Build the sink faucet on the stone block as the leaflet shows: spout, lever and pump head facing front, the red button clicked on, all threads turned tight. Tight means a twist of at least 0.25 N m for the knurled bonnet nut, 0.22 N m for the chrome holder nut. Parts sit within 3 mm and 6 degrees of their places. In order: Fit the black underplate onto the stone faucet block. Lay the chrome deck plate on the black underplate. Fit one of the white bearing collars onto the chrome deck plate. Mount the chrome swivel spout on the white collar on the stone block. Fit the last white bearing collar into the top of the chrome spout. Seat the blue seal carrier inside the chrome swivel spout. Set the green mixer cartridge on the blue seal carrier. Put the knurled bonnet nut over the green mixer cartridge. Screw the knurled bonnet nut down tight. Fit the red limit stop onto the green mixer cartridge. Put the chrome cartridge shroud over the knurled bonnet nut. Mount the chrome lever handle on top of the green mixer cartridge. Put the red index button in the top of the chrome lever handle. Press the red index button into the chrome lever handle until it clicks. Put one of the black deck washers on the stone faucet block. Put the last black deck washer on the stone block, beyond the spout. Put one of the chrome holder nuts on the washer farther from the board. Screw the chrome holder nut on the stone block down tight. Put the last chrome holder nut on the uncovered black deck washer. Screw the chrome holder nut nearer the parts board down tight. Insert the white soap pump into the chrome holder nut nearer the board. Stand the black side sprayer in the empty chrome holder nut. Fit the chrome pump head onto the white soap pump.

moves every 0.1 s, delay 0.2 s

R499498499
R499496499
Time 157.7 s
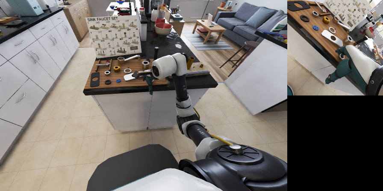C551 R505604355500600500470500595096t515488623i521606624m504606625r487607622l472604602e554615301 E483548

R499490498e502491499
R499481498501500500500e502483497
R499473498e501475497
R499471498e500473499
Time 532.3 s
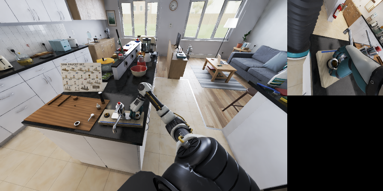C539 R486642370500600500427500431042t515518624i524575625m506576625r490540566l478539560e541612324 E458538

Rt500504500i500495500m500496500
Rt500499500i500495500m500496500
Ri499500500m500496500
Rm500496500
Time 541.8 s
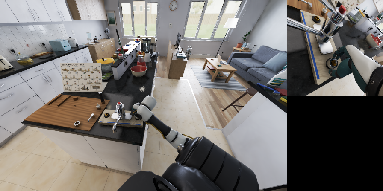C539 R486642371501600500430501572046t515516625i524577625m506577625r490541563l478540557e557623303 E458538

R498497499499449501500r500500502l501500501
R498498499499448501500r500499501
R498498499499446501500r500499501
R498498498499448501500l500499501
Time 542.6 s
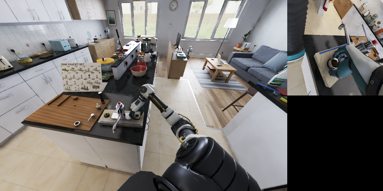C539 R486642370500600500423500436046t515516625i524577625m506577625r490540566l479539560e542612324 E458538

hold
hold
Rt500506500i500495500m501495500
hold
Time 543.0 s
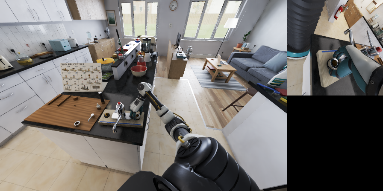C539 R486642370500600500429500429046t515516625i524577625m506577625r490540566l479539560e540612324 E458538

Ri500495500m500495500
Rt500505500i500495500m500495500
Rt500500499i500495500m500495500
Ri500495500m500495500
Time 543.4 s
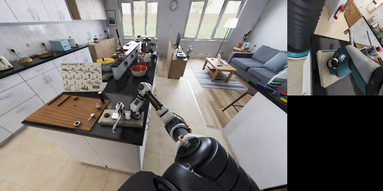C539 R486642370500600500429500429037t515521625i524573625m507572625r490540566l479539560e540612324 E458538

Rt500506499i499498500m500497499
Rt502519496i499493498m500493497r500500498l500501498
Rt503530492i498488497m499488495r500500497l501500497
Rt504533489i498486495m499486494l501501497
R500498498500503500500i498485495m499485494r500500497l501501497
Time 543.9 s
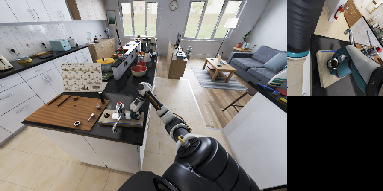C539 R486642370500600500429500429031t515522624i524569626m506568625r490540566l478539559e540612324 E458538

R500499498500516500500i498484495r500500497
R500499499500531500500l500500498
R500499499500544500500r500500497l500500498
R500499499500552500500
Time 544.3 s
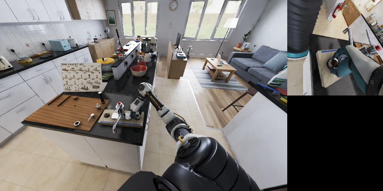C539 R486642370500600500423500436029t515524624i523569625m506568625r490540562l479540556e543612324 E458538

R500499499501555500500r500501497l500501498
R499499500501554500500
R499499500501553501500
R499499500501551501500r500501498l500501498
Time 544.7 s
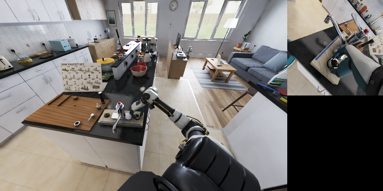C539 R486642370501600500400501507029t515524624i523569625m506568625r490541558l479541553e565610315 E458538

R499499500501551500500
R499499501500552500500
R500498501500551499500t502531489r499502499
R500498501500547499500
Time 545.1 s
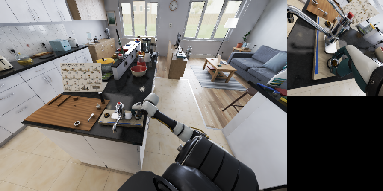C539 R486642371500600500430500571029t515524624i523569625m506568625r490542556l478542551e555624302 E458538

R500499500500542499500
R500498500501536499500
R501498501500529498500
R501498501500523498500t508531490i498486496
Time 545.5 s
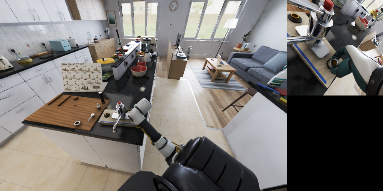C538 R486642371498600499479500598029t512524624i524568625m506568625r490543556l478542551e536633293 E458538

R502498500500516498500t511531490m499484494
hold
R500498500500503499500t512532490i497486496m500487495
hold
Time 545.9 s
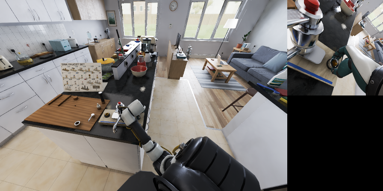C538 R487642371499600500511500599028t509524624i525567625m506567625r490543556l478542551e523635290 E458538

hold
Rt507518496i498492498m500493498
R500499500500500500500t500502500i500499500m500499500
R500499500500499500500t500498500i500502500m500502500
R500499500500497500500t500497500i500504500m500504500
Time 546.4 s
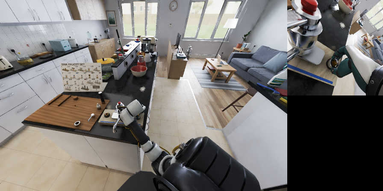C538 R486642371500600500514500599028t510523624i525567625m506567625r490543556l478542551e522635290 E458538

R499499500500488499500t502492500i500509500m500510500r500499502l500499501
R499498499500478499500t504493500i499509500r500498504l500498504
R499498499500469500500t505495500i499505500r501497505l501497504
R499498499500465501500t503500500r500499506l501499505
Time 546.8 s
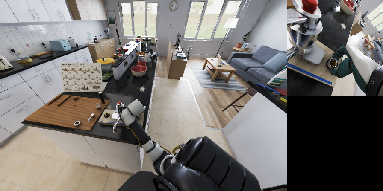C539 R486642371500600500507500600038t510519624i525572625m506572625r490543556l478542551e524634290 E458538

R499499498500466500500t502502500i499500500
R499499498500471500500r500500504l500500503
R498498498500482501500
Rr500500502l500500502
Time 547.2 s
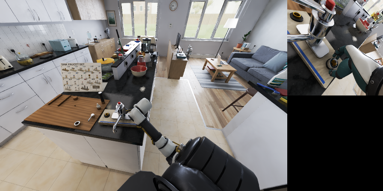C539 R486642371501600500463500593047t514515624i524577625m506577625r490541563l479539556e542631295 E458538

hold
R499499499r500500501
hold
hold
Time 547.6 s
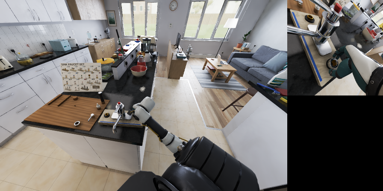C539 R486642371500600500449500586046t515516624i524577625m506577625r490541565l478539559e549628298 E458538

hold
R500500500
hold
R499499500
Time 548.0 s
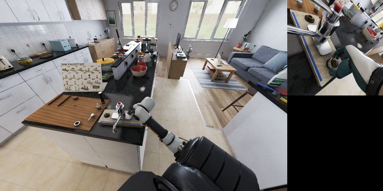C539 R486642371500600500449500586046t515516624i524577625m506577625r490540566l478539559e549628298 E458538

hold
hold
hold
Rt500505500i500495500m500495500
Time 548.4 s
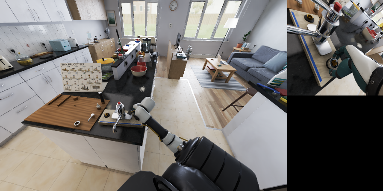C539 R486642371500600500449500586046t515516624i524577625m506577625r490540566l478539559e549628298 E458538

hold
Rt500505500i500495500m500495500
Rt500504500i500495500m500495500
Rt500499500i500495500m500495500
Ri500495500m500495500
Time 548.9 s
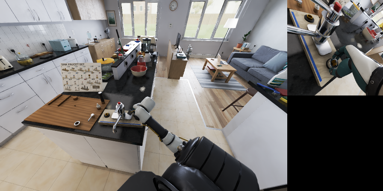C539 R486642371500600500449500586037t515520624i524572625m506572625r490540566l478539559e549628298 E458538

Ri499500500m500495500
Ri500501500m500495500
Rt501506499i500497499m500498499
Rt502517497i499491498m500494497r500500498l501500498
Rt502519496i499490498m500493497r500500497
Rt502520495i499489497m500491496l501501497
R499499499500503500500t502521495m500490496r500500497
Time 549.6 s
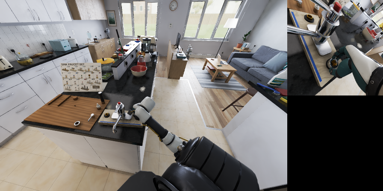C539 R486642371500600500449500586031t515521624i524568625m506566625r490541565l478539559e549628298 E458538

R499498499500508500500t501522495i498488497m500489496r500500497l500500498
R499498499500513499500l500500498
R499498499500516499500r500500497l500500498
R499499499500517500500t504523494i498487497l500501498
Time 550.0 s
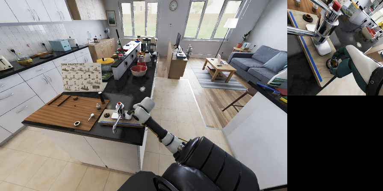C539 R486642371500600500453500588030t514522624i524568625m506566625r490541562l479540556e547629297 E458538

R500499499500515500500t507526492i498486496m499487495r500501497l500501498
R501499499500511500500t509529491i498485496m499485494l500501498
R500498499500506499500t511531490i497485495r500501498l500501498
R499498499i497484495
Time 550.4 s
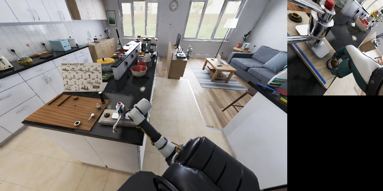C539 R486642371499600500473500596029t510522624i525567625m506566625r490541559l478541553e538633294 E458538

Rt511530490r499501499
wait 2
Rt512530490r500501499
hold
R498498499t513530490
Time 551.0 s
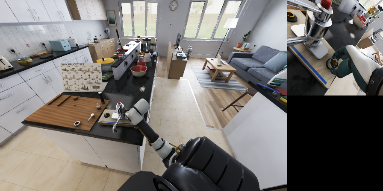C539 R486642371500600500478500597028t511523624i525567625m506565625r490543556l478542551e535633293 E458538

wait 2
R498498499500505500500t514531489i496483494
R498498499500510500500
R498498498500514500500
R498498498500516500500t515531489
R498498499500516500500
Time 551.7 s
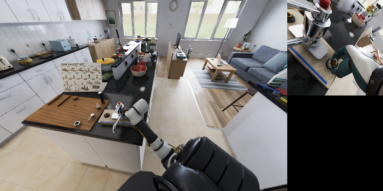C539 R486642371500600500483500599028t511523624i524567625m506565625r490543556l478542551e532634292 E458538

R498498499500514500500
R497498499t516530489
hold
hold
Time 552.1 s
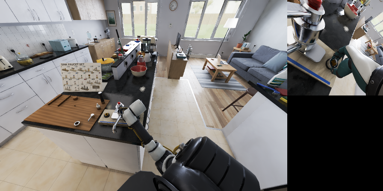C539 R486642371500600500504500600027t511524624i524567625m506564625r490543556l478542551e524635290 E458538

Rt509516497i498491498m500494498
Rt499500500i500499500m500499500
Rt500498500i500502500m500502500
Rt501496500i500504500m500504500
Rt503492500i500510500m500512500r500499502l500499501
R498499499500501500500t505492500m500513500r500497503l500500503
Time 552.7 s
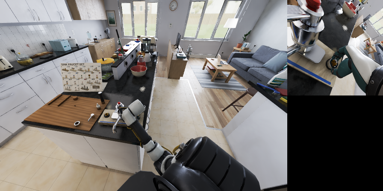C539 R486642371500600500505500600030t509522624i524568626m506565625r490543556l478542551e524635290 E458538

Rt504496501i500505500m500509500r500498506l500499504
Rt503500501m500502500r500499504l501497504
Rt501502500l501498505
R500498499t501502500r500500502
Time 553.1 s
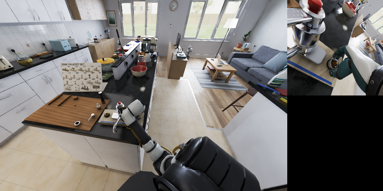C539 R486642371500600500506500600049t514514624i524578626m506579625r490540560l478541554e523635290 E458538

Rr500500502
Rr500500502l500500502
Rr500500502
Rr500500502
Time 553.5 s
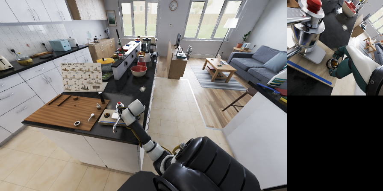C539 R486642371500600500506500600046t515516624i524577626m506578625r490540563l479539559e523635290 E458538

Rr500500502
R500499499
hold
hold
R500499499
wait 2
R500487499t500497500i499503500m501503500
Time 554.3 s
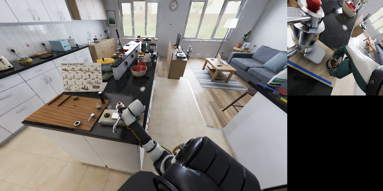C539 R486642371500600500506500600046t515516624i524577626m506578625r490540566l478539560e524635290 E458538

R499476500
R493467508500496500500
R487467518500492500500i500501500m500501500
R481469529500488500500
